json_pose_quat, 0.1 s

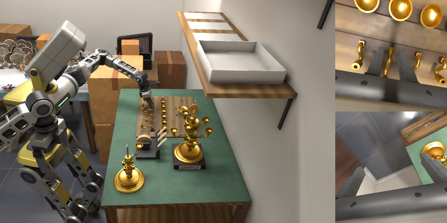R 280 -319 348, 0 0 -100, 0 100 0, 110. L 388 491 45, 28 7 -96, 25 -97 0, 28. Base. Camera 735 -818 966, -14 80 -58, 98 21 5
{"right": {"position": [0.280, -0.319, 0.348], "rotation": [0.000, 0.000, -1.000, 0.000], "gripper": 0.110}, "left": {"position": [0.388, 0.491, 0.045], "rotation": [0.020, -0.981, -0.126, -0.143], "gripper": 0.028}, "base": [0.000, 0.000, 0.000]}

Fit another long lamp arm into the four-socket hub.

{"left": {"position": [0.389, 0.491, 0.037], "rotation": [0.020, -0.981, -0.127, -0.147]}}
